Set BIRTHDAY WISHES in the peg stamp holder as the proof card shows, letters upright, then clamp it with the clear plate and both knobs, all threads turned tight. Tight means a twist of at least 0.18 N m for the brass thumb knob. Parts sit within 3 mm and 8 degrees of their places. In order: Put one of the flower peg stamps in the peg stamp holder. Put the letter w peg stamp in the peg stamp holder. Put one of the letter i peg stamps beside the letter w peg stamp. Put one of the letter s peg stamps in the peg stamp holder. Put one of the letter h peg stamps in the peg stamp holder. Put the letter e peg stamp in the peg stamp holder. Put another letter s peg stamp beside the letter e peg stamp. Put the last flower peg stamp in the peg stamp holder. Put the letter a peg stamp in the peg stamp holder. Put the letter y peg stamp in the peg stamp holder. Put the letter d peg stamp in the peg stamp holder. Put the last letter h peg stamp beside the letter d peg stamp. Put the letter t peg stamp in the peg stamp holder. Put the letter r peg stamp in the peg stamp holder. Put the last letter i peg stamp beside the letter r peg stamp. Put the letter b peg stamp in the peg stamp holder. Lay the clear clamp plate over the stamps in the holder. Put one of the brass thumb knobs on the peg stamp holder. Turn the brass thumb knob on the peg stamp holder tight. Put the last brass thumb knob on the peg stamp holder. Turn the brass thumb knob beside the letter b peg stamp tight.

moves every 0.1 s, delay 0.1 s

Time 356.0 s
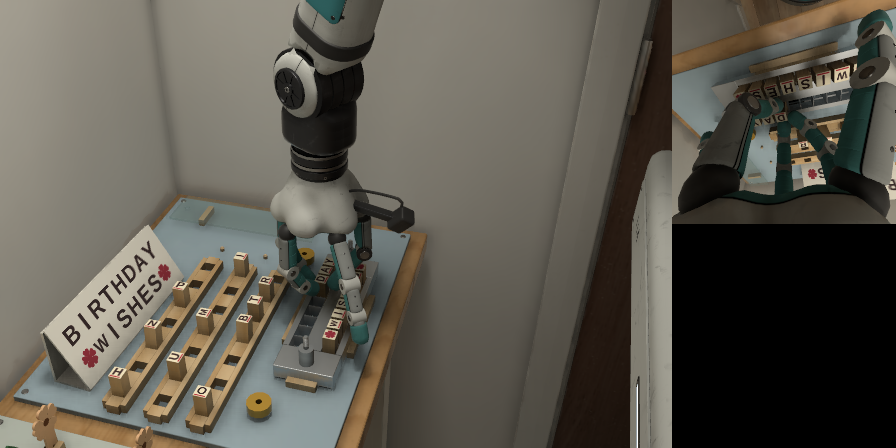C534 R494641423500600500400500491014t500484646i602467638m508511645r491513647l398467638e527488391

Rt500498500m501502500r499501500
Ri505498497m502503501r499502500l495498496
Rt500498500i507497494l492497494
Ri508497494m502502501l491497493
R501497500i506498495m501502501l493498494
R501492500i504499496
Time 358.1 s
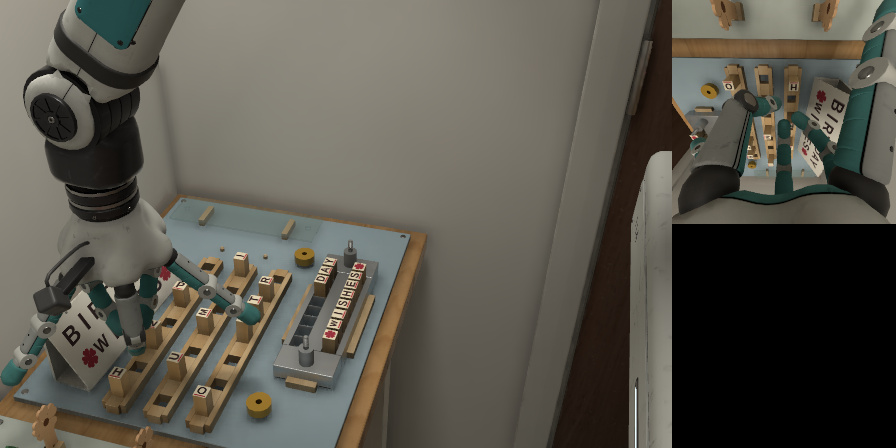C534 R445632389501600500477500597021t500482646i611464631m510515646r489515647l388464630e507492366

R492514494500512501500
R498515499500504501500
R500515501
R502513501
R502509501
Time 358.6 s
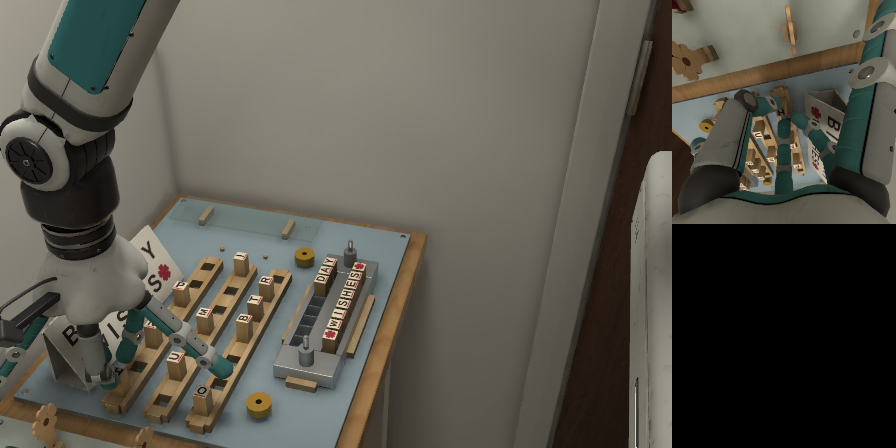C534 R443640387500600500488500599021t500482646i611464631m510515646r489515647l388464630e503498367

R501504500
R501501500
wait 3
Rt500503500i502500498m498497500r502497500l499499499
Rt500505500m498496500r503496500
hold
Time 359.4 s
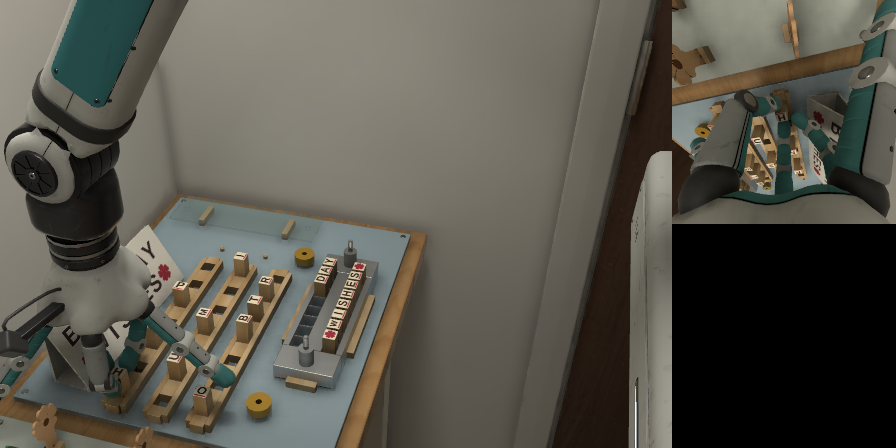C534 R443641387500600500487500599018t500483647i611464631m510514647r490514647l388464630e503498367

Rt500503499i501499499m498498499r502497499
Rt500503499i499500500m498498499r502497498l502501502
Rt500503498i498500501m498498499r502496498l504502504
R501497501i497501502l505502504
R501492501i494502505l504501503
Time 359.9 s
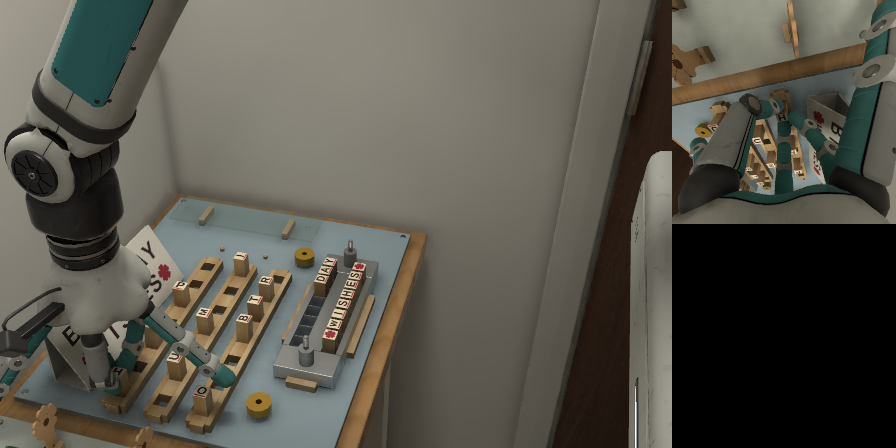C534 R443641387500600500487500599012t500486646i609465633m508511646r492512647l390464632e503498367

R501486500i495502504l502501502
R501480500t500503499i495502504l505502503
R503478501500498500500
R507477504500493500500l503501502
R515482510500484500500l502500501
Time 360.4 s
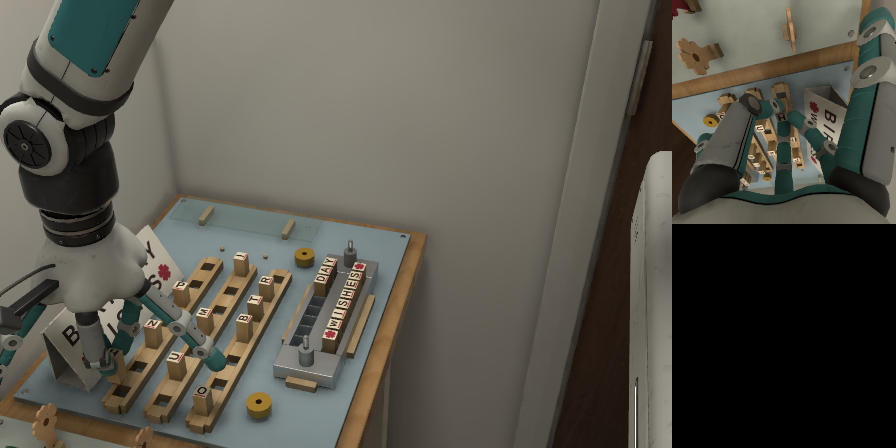C534 R443633388500600500485500599012t500486646i603467637m507510646r492512647l397467637e507492366

R526489516500473499500
R536495522500466499500
R544498528500462500500
R550499531500461500500
R553499533500461500500
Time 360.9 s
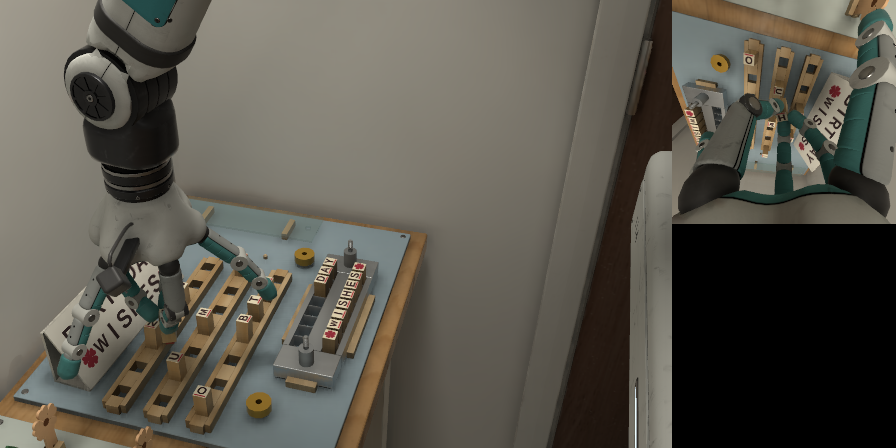C534 R460629399500600500435500576012t500486646i603467638m507510646r492512647l399467638e517484372

R553499533500461500500
R551500531500461499500
R546501528500461499500
R539502524501462499500
R530502518501469500500
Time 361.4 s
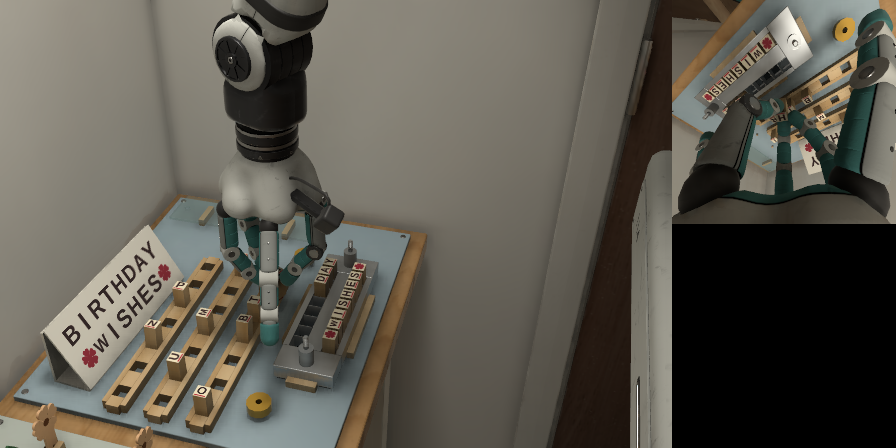C534 R486629415499600499401500514012t500486646i602467638m507510646r492512647l399467638e529480382

R519502511501480500500
R509500505500489499500
R503500501
hold
hold
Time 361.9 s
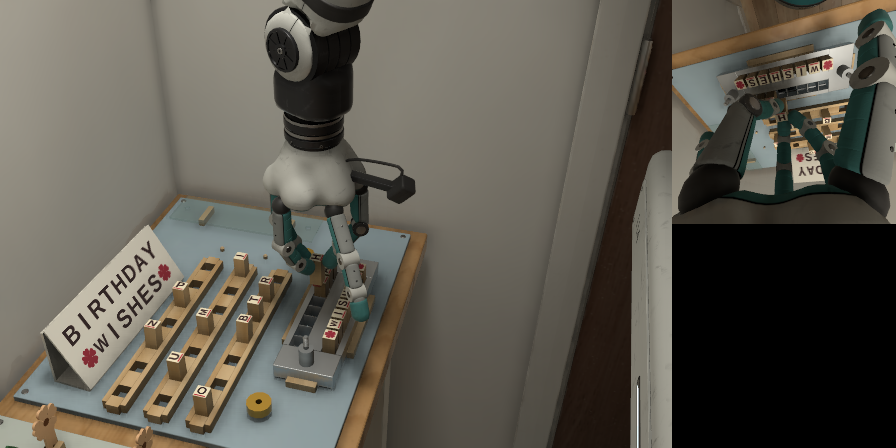C534 R493630419500600500401500487012t500486646i602467638m507510646r492512647l399467638e531480384

hold
R501504500
R501510500
R500512501
R500511501501501501500
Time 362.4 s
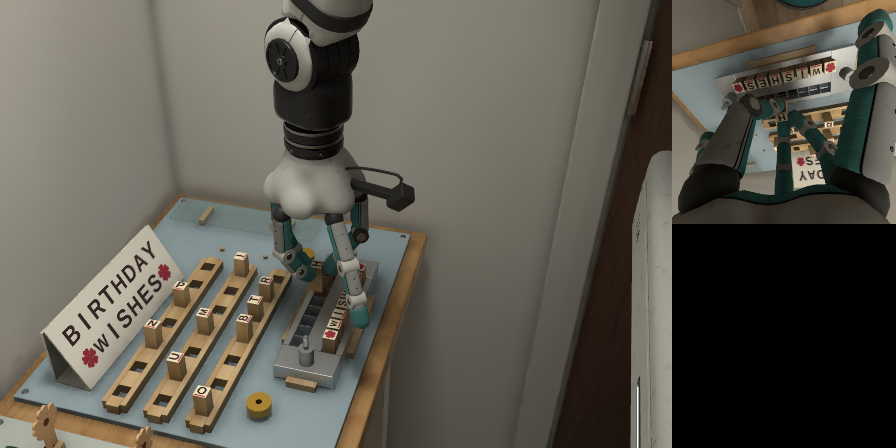C534 R493634419500600500401500488012t500486646i602467638m507510646r492512647l399467638e529482385

R501510500
R501509499500500500500
R500508500
R501508499
R501507499
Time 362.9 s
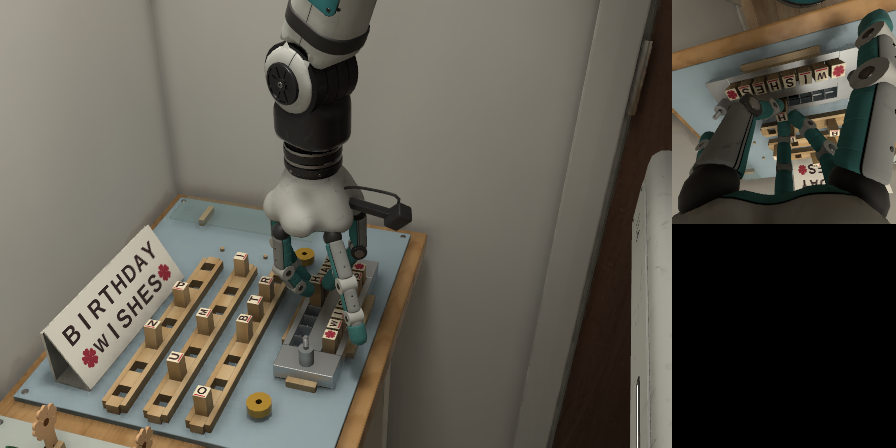C534 R493639419500600500401500488012t500486646i602467638m507510646r492512647l399467638e527485388

R501507499
hold
R501501500
hold
hold
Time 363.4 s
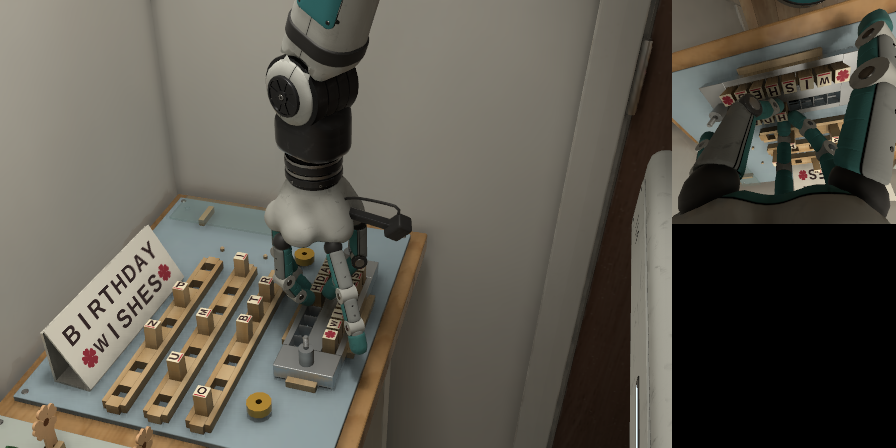C534 R493641419500600500401500488012t500486646i602467638m507510646r492512647l399467638e526487388

Rt500502499
Rt500501500m499500500r501499500
Rt500499500m500501500r500501500
Rm501501500
Rt500499500r499501500
Rt500499500m501501500
Rt500497500m502503500r498502500
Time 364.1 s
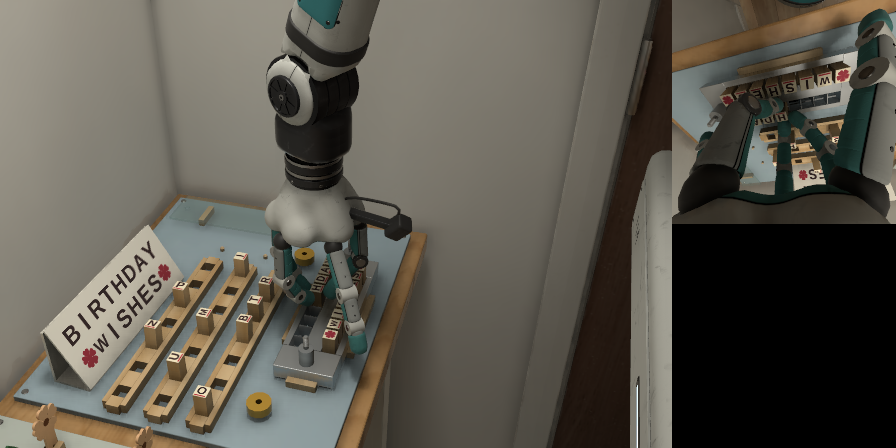C534 R493641419500600500401500488015t500485647i602467638m508511646r491513647l399467638e526487388

Ri501500499r498503500l499500499
Ri506498496r498502499l494498496
Ri508497494l493498495
R501498500i507497494m501501501l493498495
R501494500i504498496l494498495
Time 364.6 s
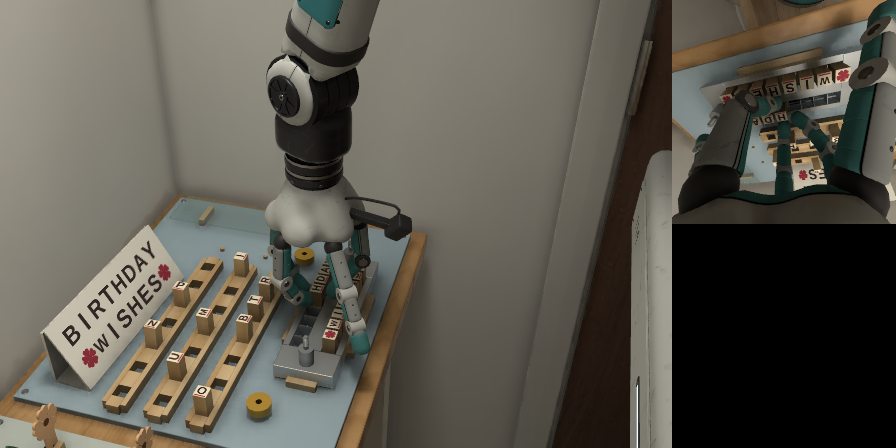C534 R493641419500600500401500488020t500482647i610464632m510514646r489515646l393465633e526487388

R501489500i503499497m501501500l495499496
R501484499i503499498
R500480499i504499496
R493480497i503499497
R484484495
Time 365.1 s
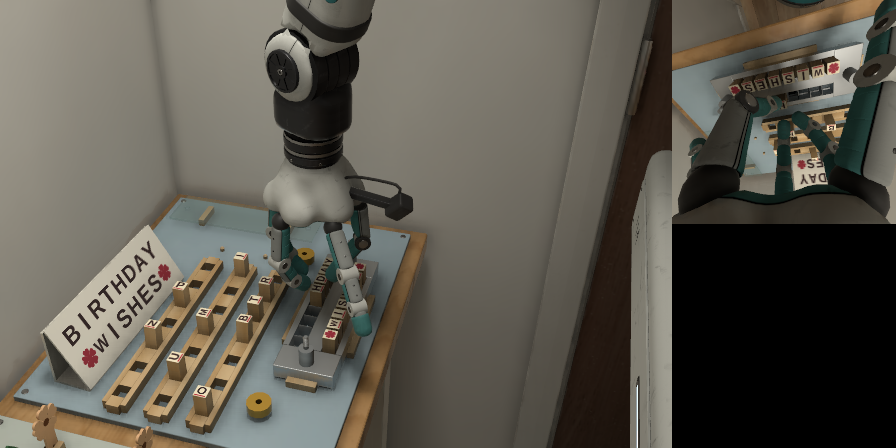C534 R492633419500600500401500488021t500482647i612463630m511515646r489515646l388464630e529481384

R474491493
R467497492
R469504492
R476509493
R487512496
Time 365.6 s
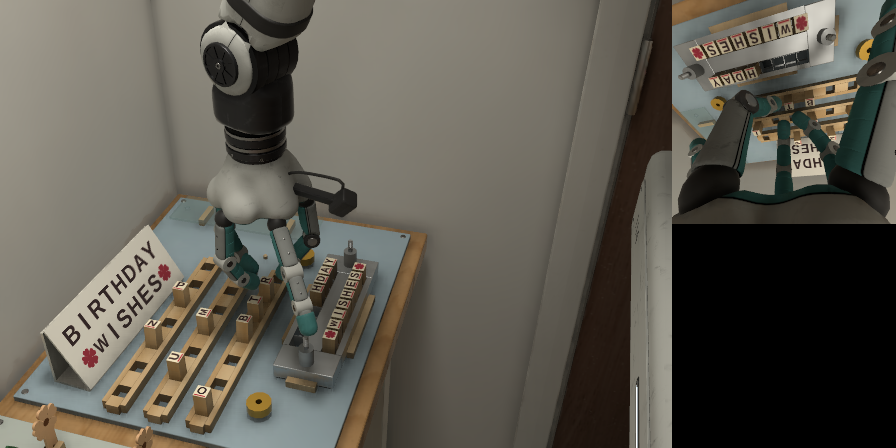C534 R477633415501600500401501488021t500482647i613463629m511515646r489515646l388464630e522485381

R496514498
R501515499
R501515500
R501512500
R500507501
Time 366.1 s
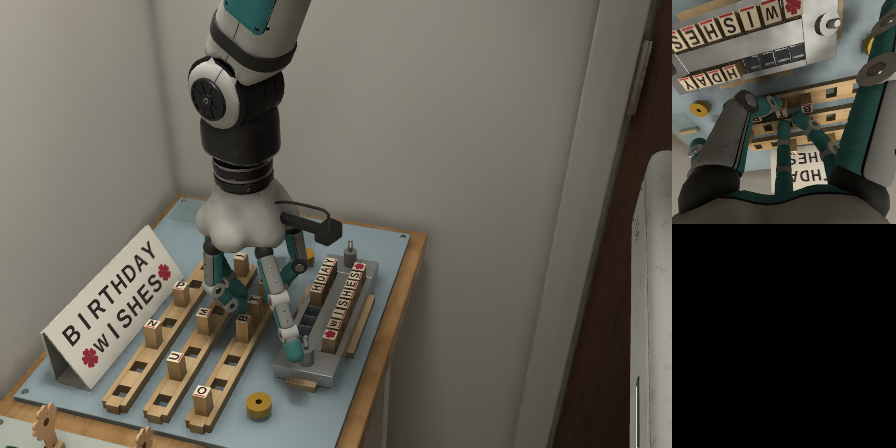C534 R476640415500600500401500488021t500482647i613463629m511515646r489515646l388464630e518490384

R501503500
hold
hold
hold
Rt500502500m499499500r501499500
Rt500505500m497497500r503496500
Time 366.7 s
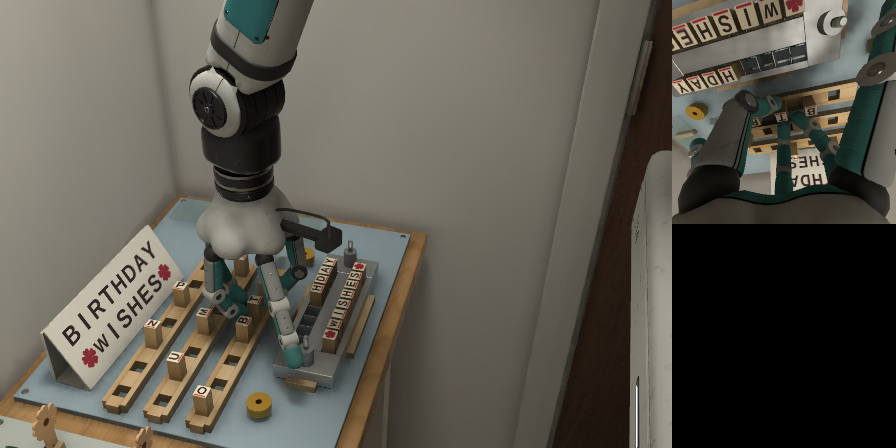C534 R476641415500600500401500488021t500482647i613463629m511515646r489515646l388464630e518491384

hold
Rm497496500r503496500
Rt500504498i498501502m499497499r502498499l501500501
Ri495502505l505501504
R501498500t500505498i494502505m499498499r502497498l506502505
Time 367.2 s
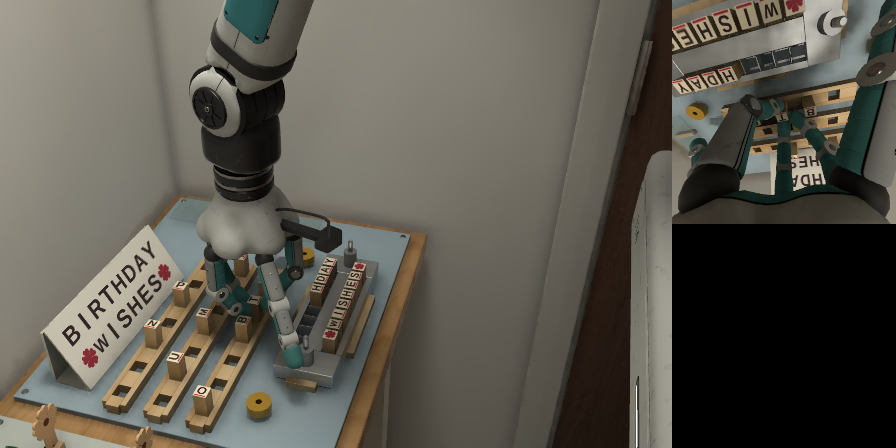C534 R476641415500600500401500488012t500487646i612464630m508511646r491513647l389464631e518491384

R501494500i495502505r502496498l506502505
R501489500t500503499l506502505
R501483500i496501503
R501478500i498500501l504501503
R503477500
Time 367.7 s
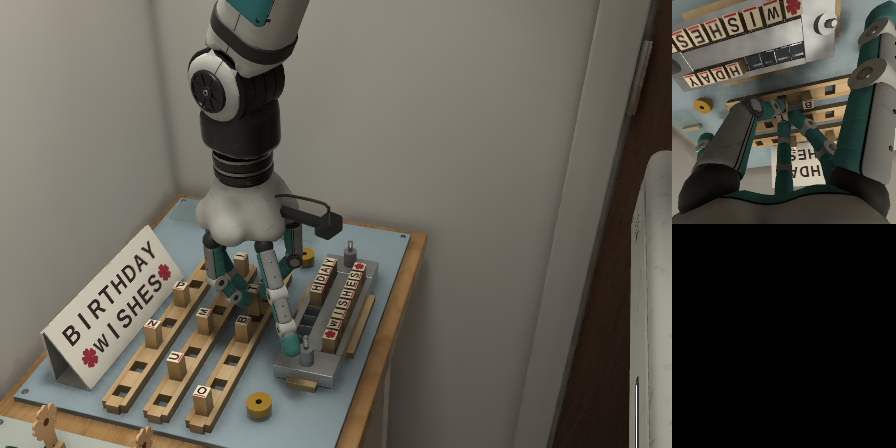C534 R476635415500600500401500488012t500488647i605466636m508510646r491513647l397467637e521486382

R508479500i498501501m498500499
R519486500i497501502
R529494500
R533500500
R530501500
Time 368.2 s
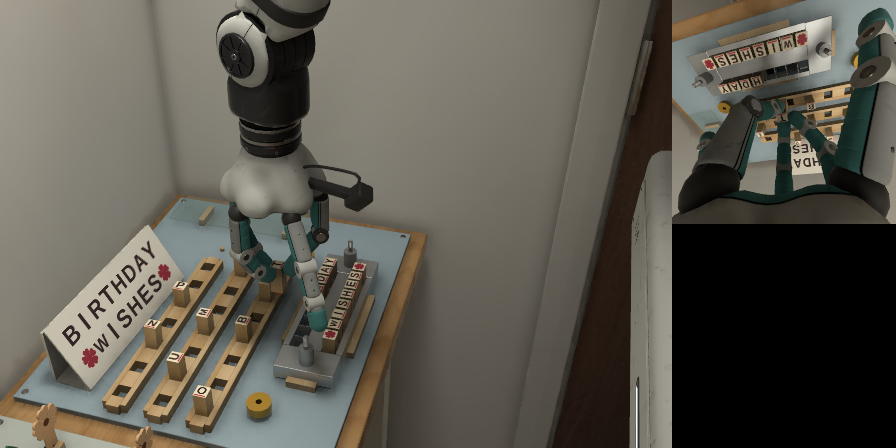C534 R486629415500600500401500488012t500488647i602467638m507511646r491513647l398467638e528480381

R521502500
R511501500
R504501500
hold
R501499500
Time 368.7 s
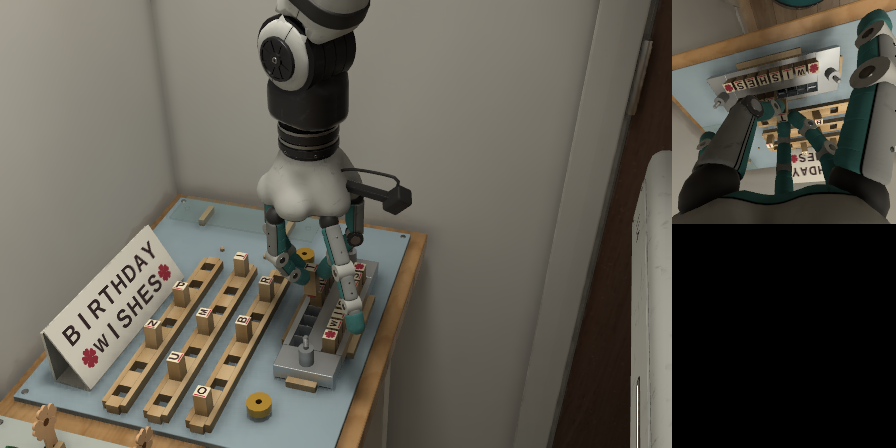C534 R492630415500600500401500488012t500488647i602467638m507511646r491513647l398467638e530479381

hold
R501500500
R501505501500499500500
R501510501m499500500r502495497
R501512501500499500500
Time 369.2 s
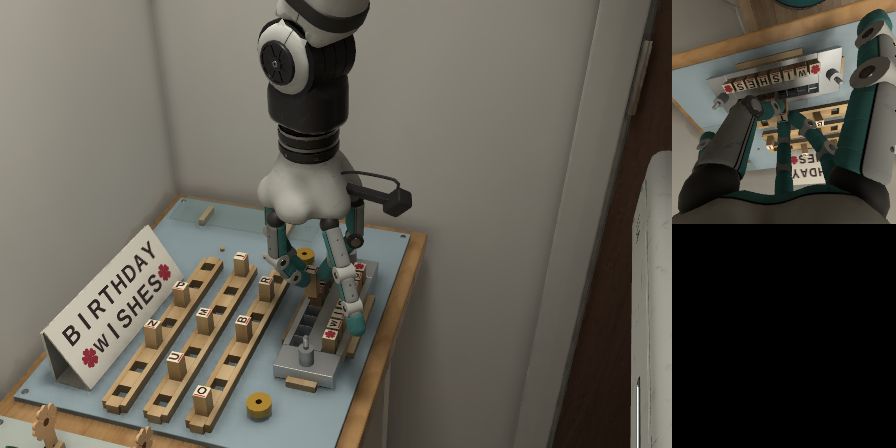C534 R492632415500600500401500487012t500488647i602467638m507511646r491512647l398467638e529480383

R501511500
R501509500
R501509500
R501508500
R501508499
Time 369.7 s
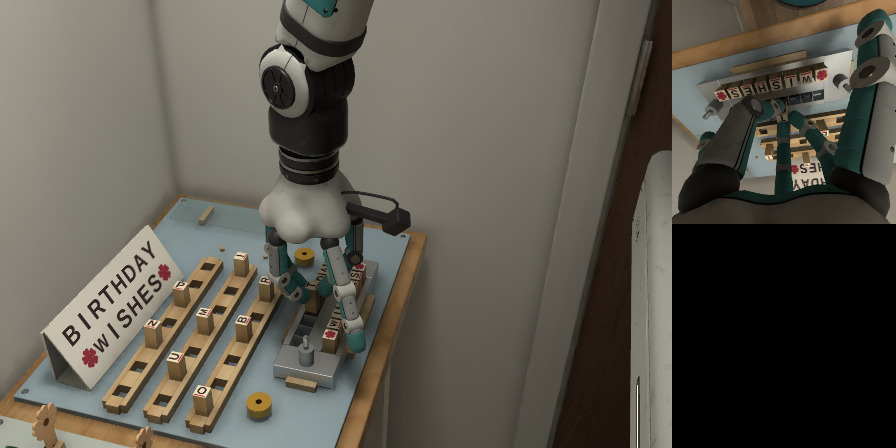C534 R492638415500600500401500487011t500487647i602467638m507511646r491512646l398467638e526484385

R501508499
R501508499m500498499r502496498
hold
R501501500
hold
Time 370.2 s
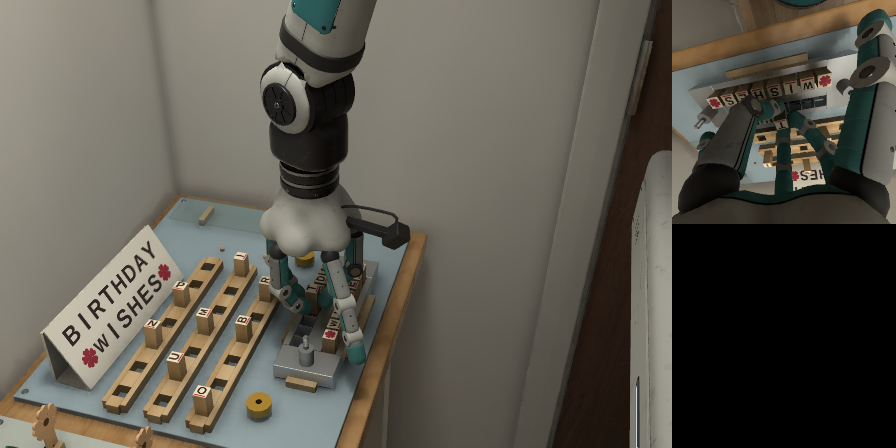C534 R492641415500600500401500487011t500487647i602467638m507510645r491512646l398467638e525486386

hold
R501498500
R501496500
R501493500
R501492500
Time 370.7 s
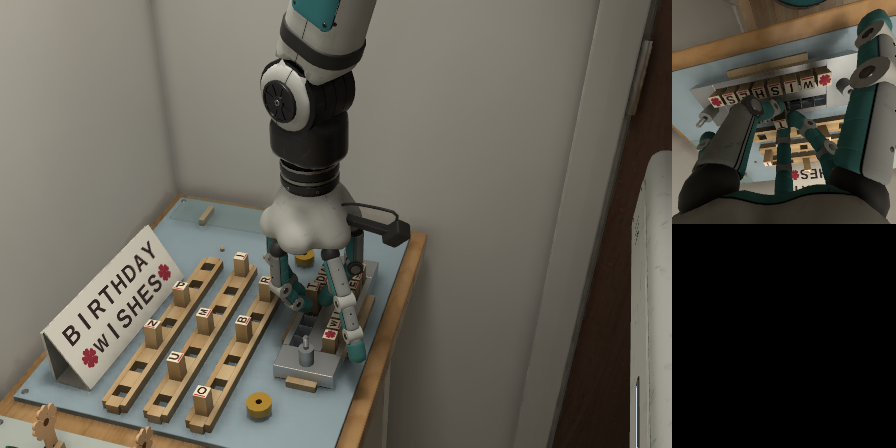C534 R492640415500600500401500487011t500487647i602467638m507509645r491512646l398467638e525485386

R501492500
R501494499
hold
hold
R501499500
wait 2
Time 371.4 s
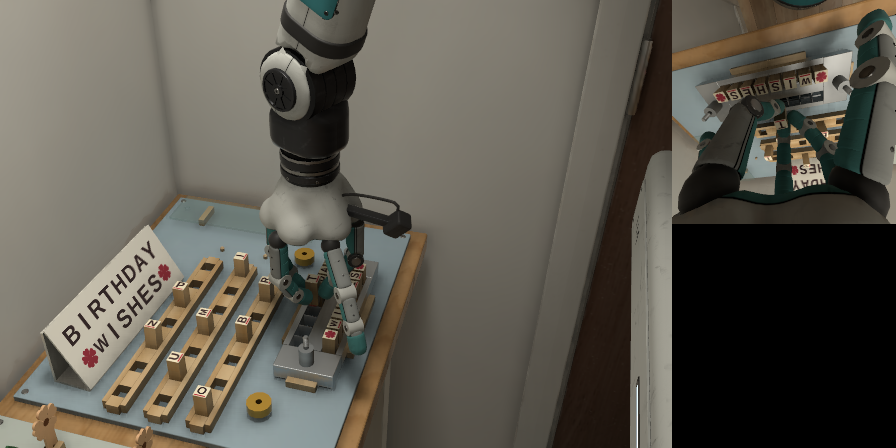C534 R492637415500600500401500487011t500487647i602467638m507509645r491512646l398467638e526483385

R500501499500502500500
R499504498500503500500
R500507498500503500500
R501508499
R501507500500500501500
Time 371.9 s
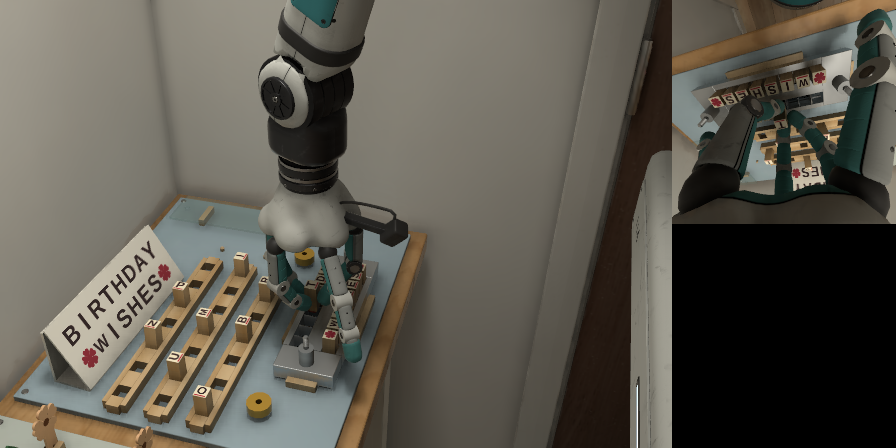C534 R492640414500600500400500491011t500487647i602467638m507509645r491512646l398467638e525485386

R501505501
R501503500
hold
hold
hold
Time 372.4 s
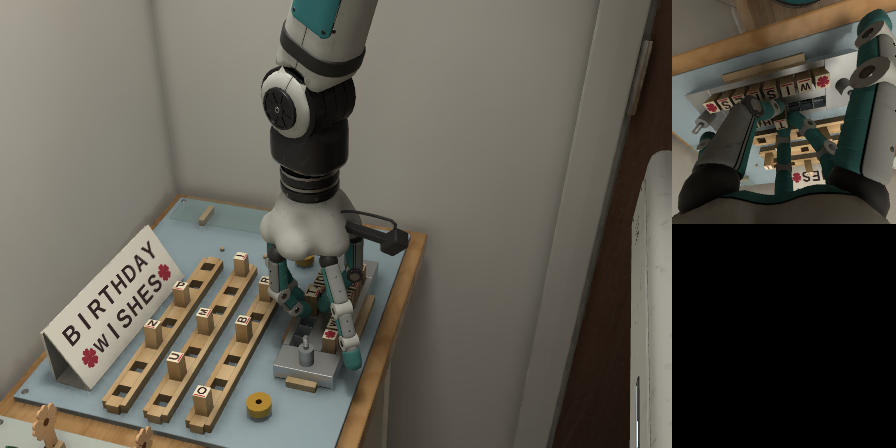C534 R492642414500600500400500490011t500487647i602467638m507509645r491512646l398467638e524487386

Rt500502499r501498499
Rt500501500r500499500
Rt500499500m500501500r500501500
Rm501501500r499501500
Rt500499499m501502500
Rt500498499m502502500r499501499
Rt500497500m502503500r498502500
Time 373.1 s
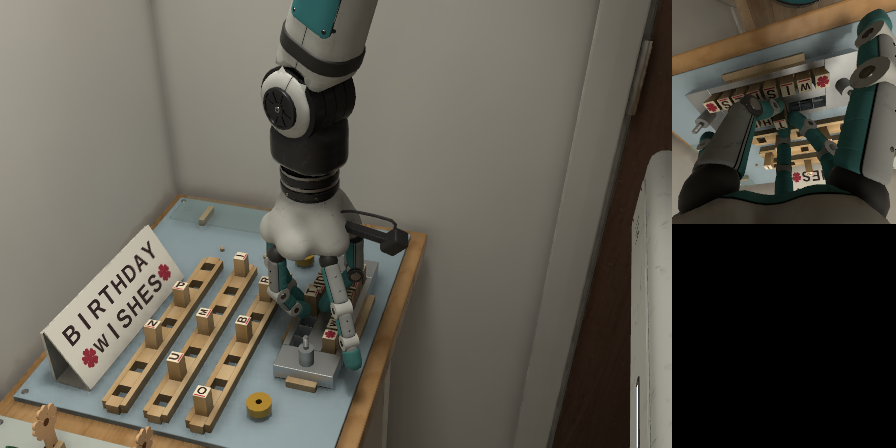C534 R492642415500600500400500490014t500486646i602467638m508510645r490514647l398467638e524487386

Rt500496500i501500499l499500499
Ri506498496m501502501r499501500l494498496
hold
hold
R501499500t500498501
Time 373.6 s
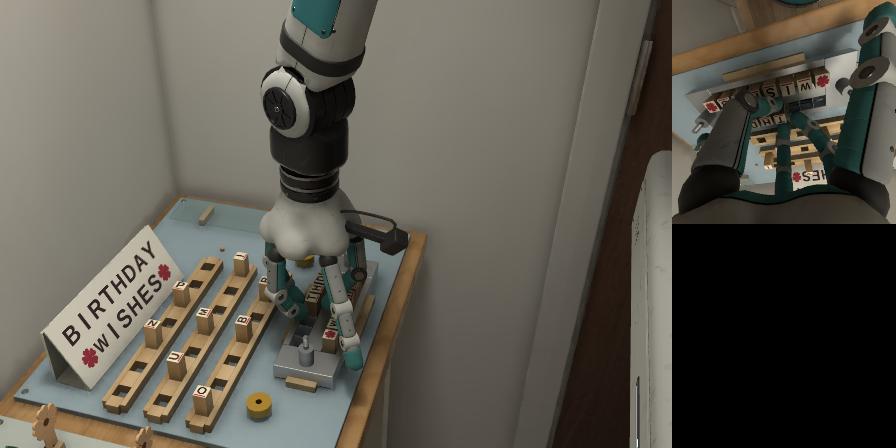C534 R492642415500600500400500490020t500483646i608465634m510513646r489515646l392465634e524486386

Ri501500499
hold
Ri502499498
hold
Rt500498501i503499497
R501497500i503499497
R501492500
R501485500i503499497
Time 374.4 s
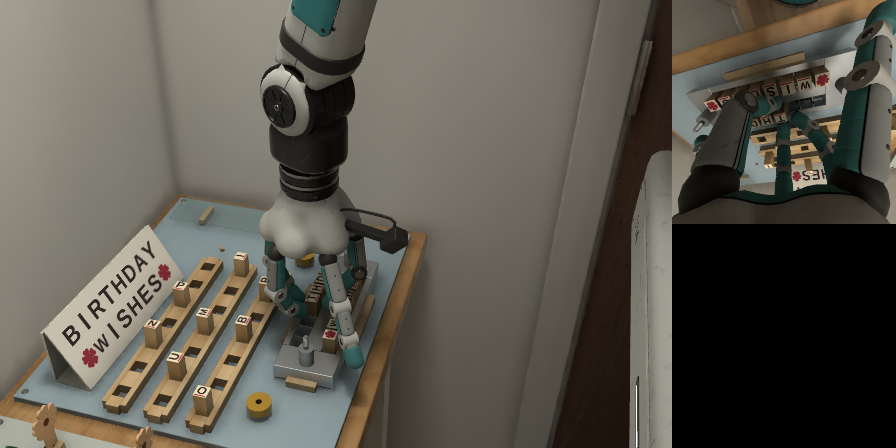C534 R492640415500600500400500490021t500481647i607465634m510514646r489515646l392465634e525485386

R501480499t500501499m501501500l498499498
R498478501i506498494l497499497
R493480505500501500500i507498494m501501501l496499496
R484486511500503500500
R475494516500505500500i504499496
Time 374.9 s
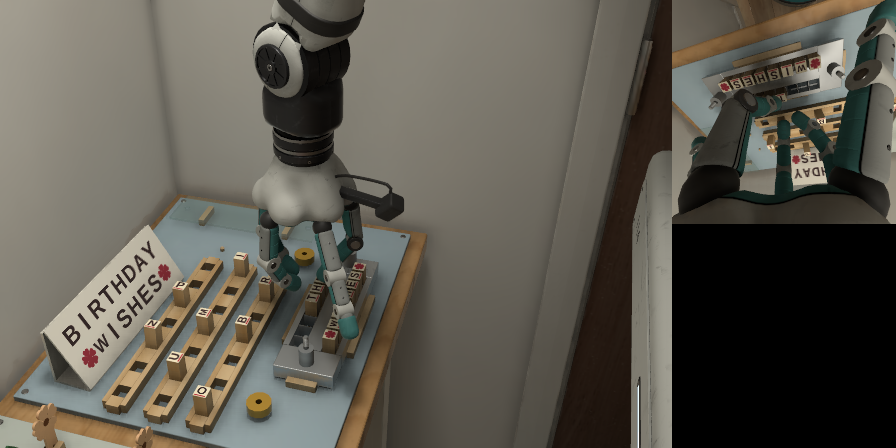C534 R489631417499600500400500492021t500482646i611464631m511515647r489515646l389464630e528481383

R473501517500505500500i502499498
R477506515500504500500i502500498l499500499
R485510510500503500500i503499497
R494513505
R499515501
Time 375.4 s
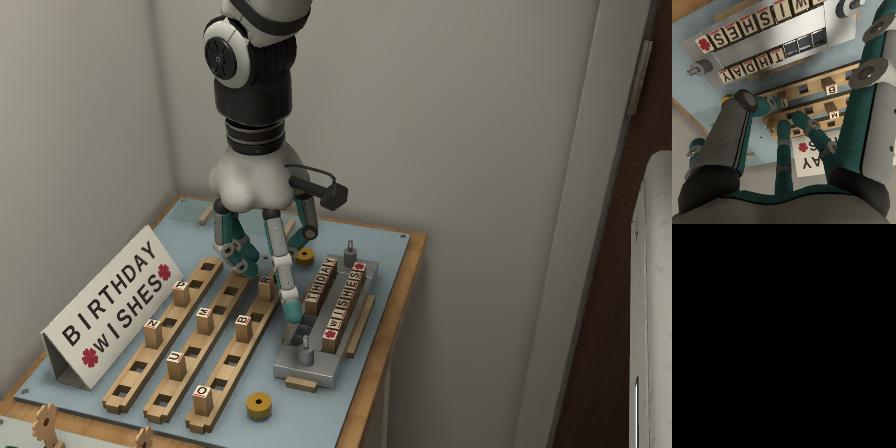C534 R478635423500600500400500499021t500482646i611464631m511515647r489515646l387464629e522488386

R501515500
R501513499
R501510500
R500505500
hold
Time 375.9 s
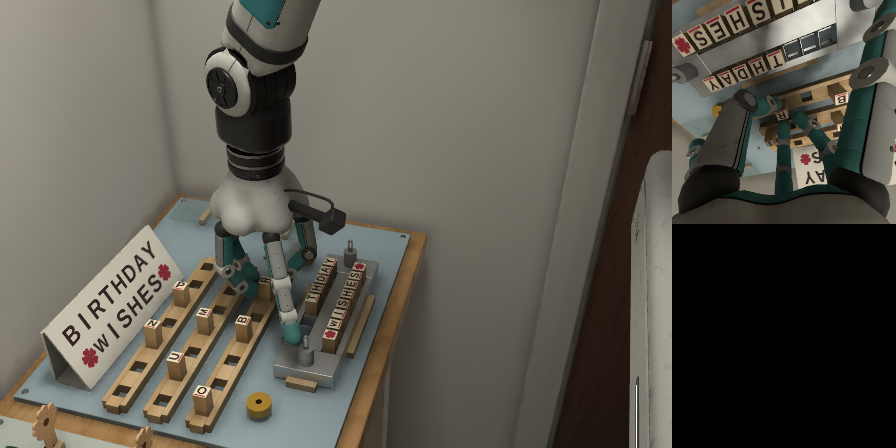C534 R478641424500600500400500499021t500482646i611464631m511515647r489515646l387464629e520492388

R501500499
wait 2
Rt500503501i502500498m497497500r502498501
R502500499t500504501m497496500r503497501
Rt500505500r503496500
Rt500503499i502499498m498497499r502497499l500500501
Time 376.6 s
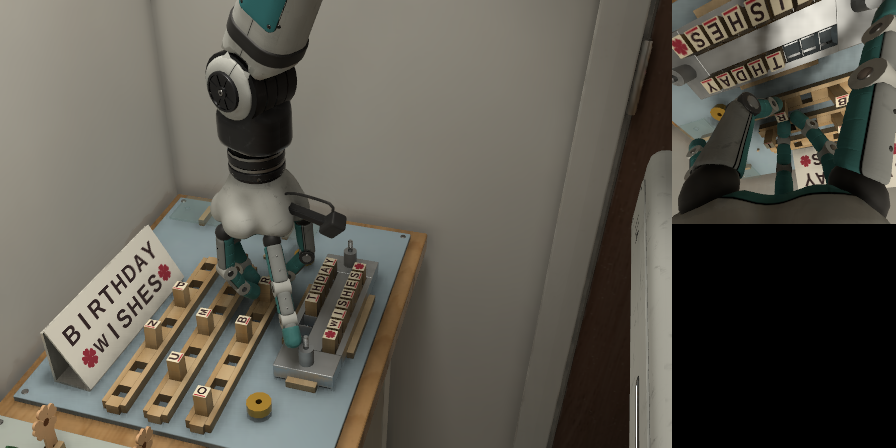C534 R478642423500600500400500499014t500485647i611465631m509512647r491513647l387464629e520492388

Rt500504498i500499500m497496498r502496498l503501503
Rt500502500i503498497m499499500r502498500l500499500
Ri502499497r502498499
R501498500t500502499i501500499m499499499r502497498l499500500
R501494500t500503498i498501501m498498498l504502503
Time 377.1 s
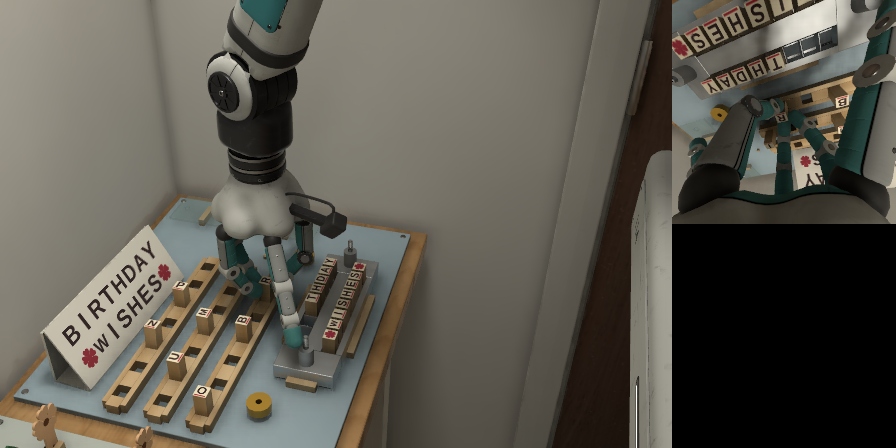C534 R478641423500600500400500499012t500486647i612463630m508510647r491512647l387463629e520492388

R501488499t500502498i496502504r501498498
R501481499i495502504m499499500r501498499l503501502
R501477499t500503498m499499499r502497498l499499499
R503477498i495501504l498499498
R507479494500499500500i496501503
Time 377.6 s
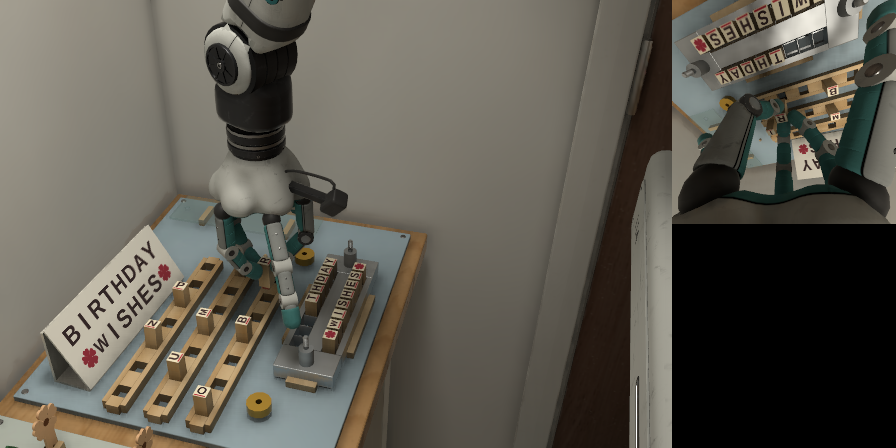C534 R479632423500600500400500499011t500487646i606466634m507510646r491512647l395466636e524486385

R515486486500497500500
R522494479500496500500i497501502l498499498
R525500475500495500500
R523502477500495500500
R516502484
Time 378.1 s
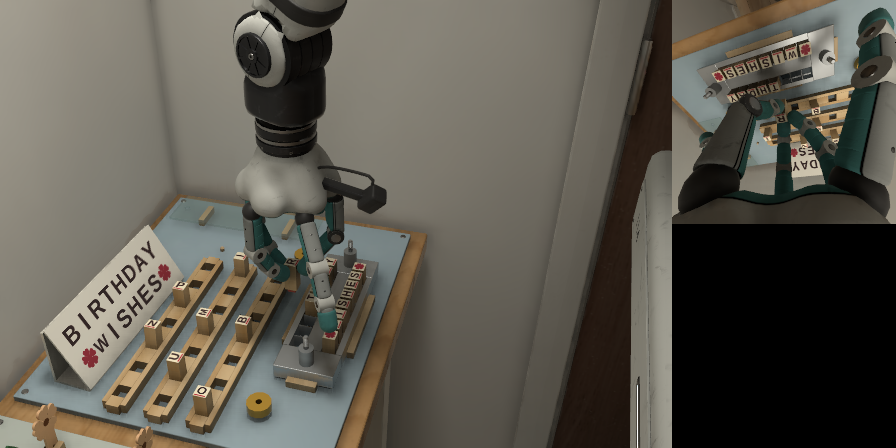C534 R489629413500600500400500491011t500487646i602467637m507510646r491512647l397466638e529479380

R508501492
R504501498
R502500500
hold
hold
R500506500
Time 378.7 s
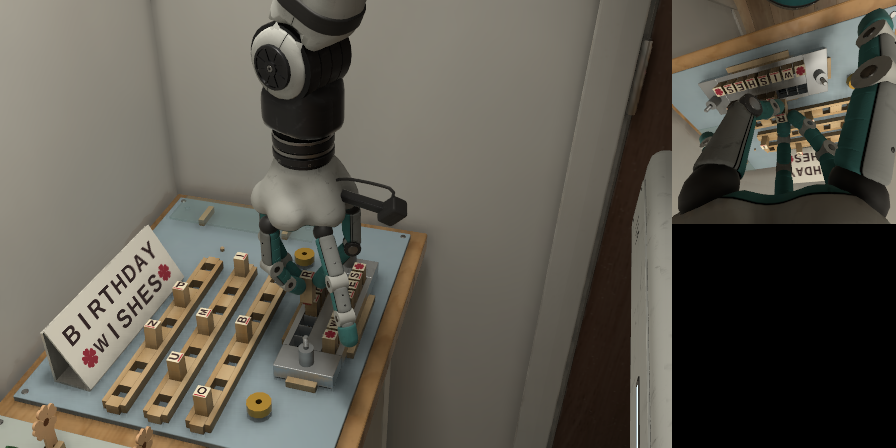C534 R491630411500600500400500491011t500487646i602467637m507510646r491512647l397466638e529478379

R500512500
R501514500500501500500
R501511500
R501510500
R501509500
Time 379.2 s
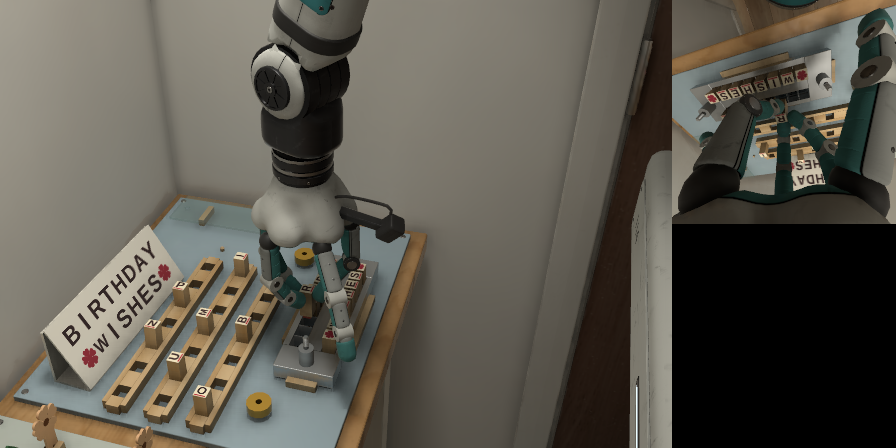C534 R491636411500600500400500492011t500487646i602467637m507510646r491512647l397466638e526482382

R501508500
R501507500
R501508500
R501507499
R500504499
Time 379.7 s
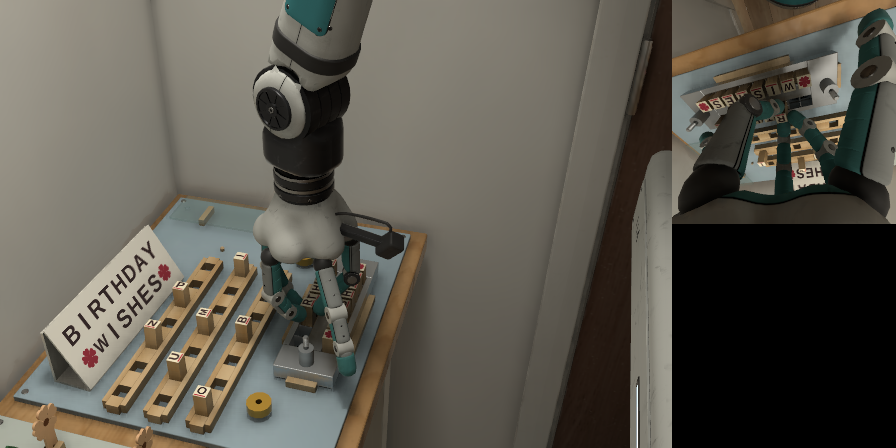C534 R491641411500600500400500492011t500487646i602467637m507510646r491512647l397466638e523485384

hold
R501499500
hold
Rt500502499m499500500l497499498
Rt500501500r501499500l499500499
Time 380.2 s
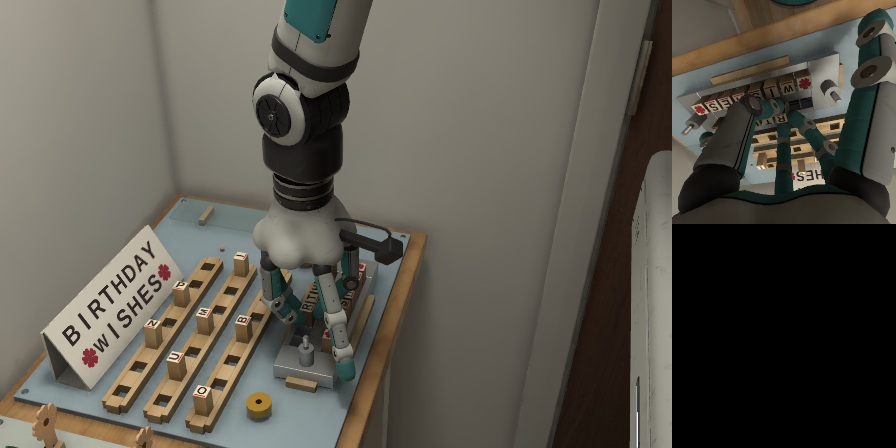C534 R491641411500600500400500492011t500487646i602467637m507510646r491512647l397466638e523486384

Rt500499500m500501500r500501500l499500500
Rl501500501
Rt500499500m501501500r499501500
Rt500499500m501501500
Rt500497500m502502500r498502500
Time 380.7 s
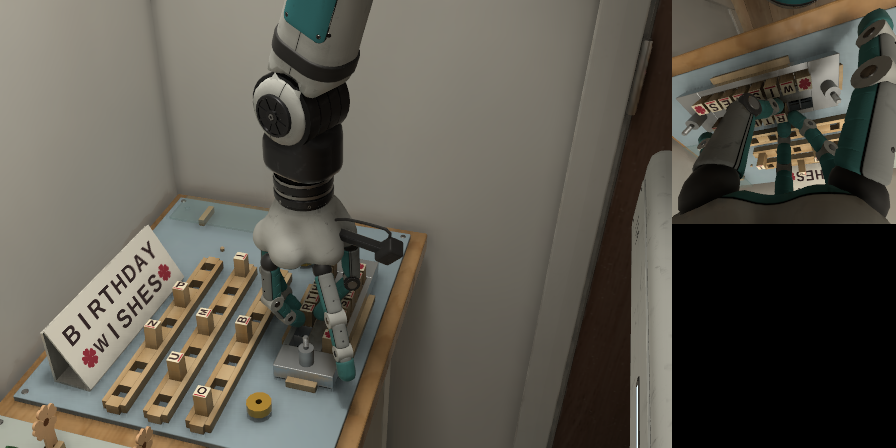C534 R491641411500600500400500492014t500485646i602467637m508511646r490513647l397466637e523486384

Ri501500499m502503500l499500499
Ri506498496m502503500l495499496
Rt500499500i508498494l492498494
R501499500i507498494m501502501l492498494
R501495500i504499496
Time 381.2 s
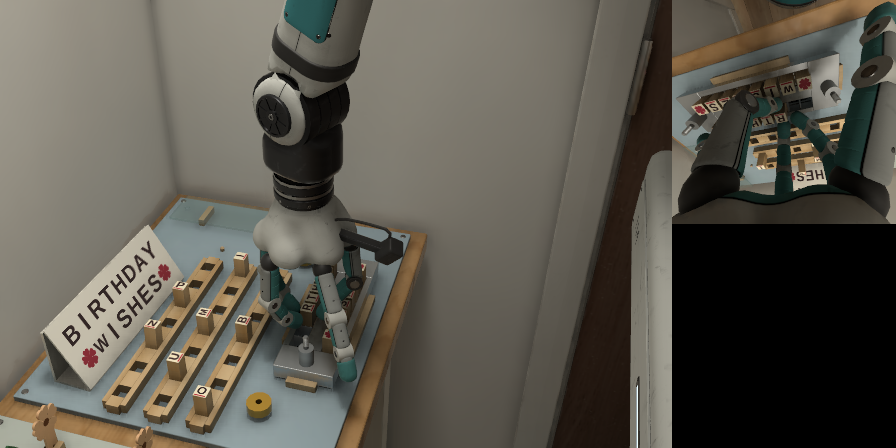C534 R491641411500600500400500492020t500483646i608465633m510514646r489515647l391465633e523486384

R501489500t500499500
R501483500i502499498l498499498
R500479501i502499499
R495479506
R489483514l499500499
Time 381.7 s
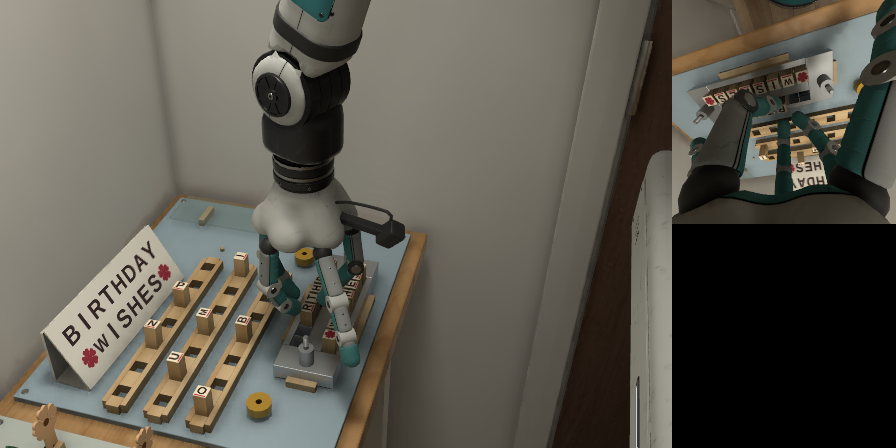C534 R490634411500600500400500492021t500482646i613463629m510515647r489515647l388463630e527480381

R479490525500499500500
R472496533500498500500
R468499537500498500500
R469500537
R474504532500499500500
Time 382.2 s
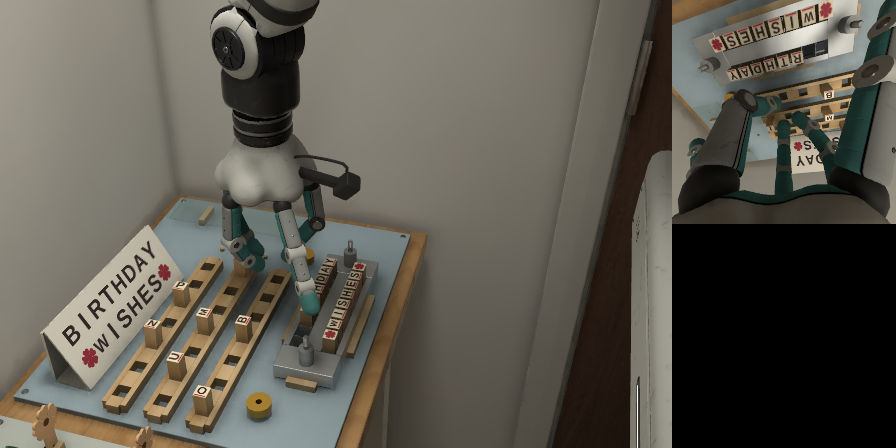C534 R477631426500600500401500489021t500482646i613463629m510515647r489515647l387463629e523488387

R481508524
R490512513500499501500
R497515504
R500515500
R500514499501500500500
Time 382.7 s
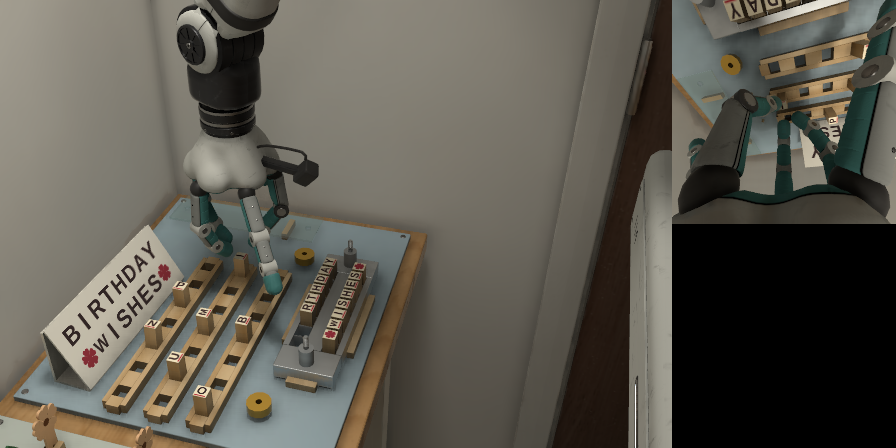C534 R470637435500600499401500488021t500482646i613463629m510515647r489515647l387463629e519497392

R500511499
R501508499
hold
hold
hold
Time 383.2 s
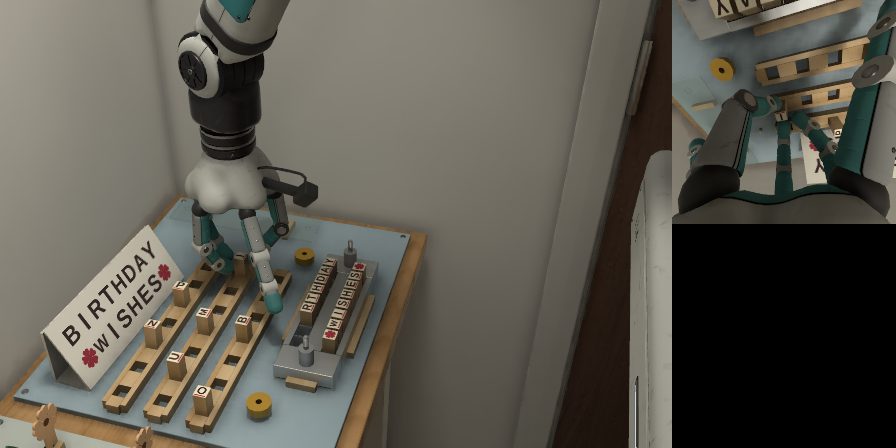C534 R470641435500600500401500488021t500482646i613463629m510515647r489515647l387463629e518499393

R502500499t500503501m498497500r503497500
Rt500504501m497496500r504495500
Rt500505500
Rt500503498m498497498r502497498l501500501
Rt500502499m499499499r501498499l500499500
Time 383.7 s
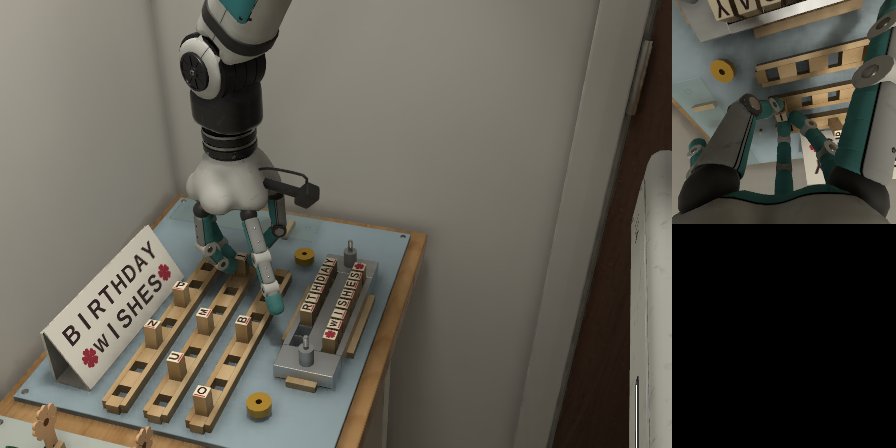C534 R470642435500600500401500488013t500485647i613463629m508511647r492512647l387463629e518499393

Rm500499500l500499500
hold
R501498499t500503498i498501501m499498499r502496498l502501502
R501494499i497501503l504502504
R501488500t500504498i496501503l505502504
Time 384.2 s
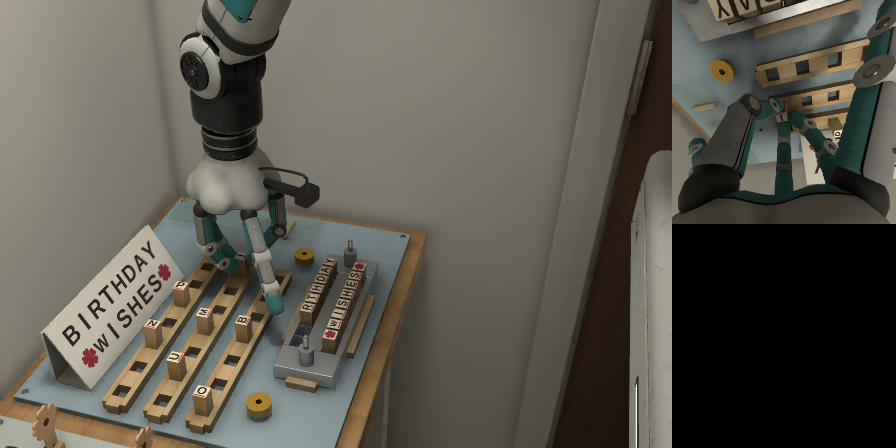C534 R470641435500600500401500488011t500486646i611464631m507510646r492512647l389463630e518498392

R501481500i494502505r503496498l504502504
R501476499i495502504l503501503
R504477495t500503499i495502504l504502503
R508480489i496501503l502501501
R515487478
